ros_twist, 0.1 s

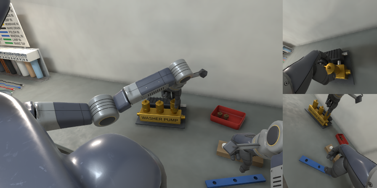R 447 -340 95, 0 0 -100, 84 54 0, 28, tips 15 26 125, 24 68 126, 7 69 126, -10 41 66, -22 39 59. L 638 -39 116, 0 0 -100, -71 -70 0, 30, tips 15 -24 124, 24 -70 125, 6 -69 125, -9 -40 59, -21 -40 53. Base. Camera -1 -333 594, 69 51 -51, 54 -84 -11

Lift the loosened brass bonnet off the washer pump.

right_twist: {linear: {x: 0.000, y: 0.000, z: 0.000}, angular: {x: 0.00, y: 0.00, z: 0.00}}
right_gripper: {position: 0.028}
right_thumb: {thumb_x: 0.000, thumb_y: 0.000, thumb_z: 0.000}
right_index: {index_x: 0.000, index_y: 0.000, index_z: 0.000}
right_middle: {middle_x: 0.000, middle_y: 0.000, middle_z: 0.000}
right_ring: {ring_x: 0.000, ring_y: 0.000, ring_z: 0.000}
right_little: {little_x: 0.000, little_y: 0.000, little_z: 0.000}
left_twist: {linear: {x: 0.000, y: 0.000, z: 0.000}, angular: {x: 0.00, y: 0.00, z: 0.00}}
left_gripper: {position: 0.016}
left_thumb: {thumb_x: 0.000, thumb_y: 0.021, thumb_z: 0.010}
left_index: {index_x: 0.005, index_y: -0.014, index_z: 0.004}
left_middle: {middle_x: 0.000, middle_y: -0.009, middle_z: 0.005}
left_ring: {ring_x: 0.000, ring_y: 0.000, ring_z: 0.000}
left_little: {little_x: -0.003, little_y: -0.010, little_z: -0.009}
cmd_vel: {linear: {x: 0.000, y: 0.000}, angular: {z: 0.00}}
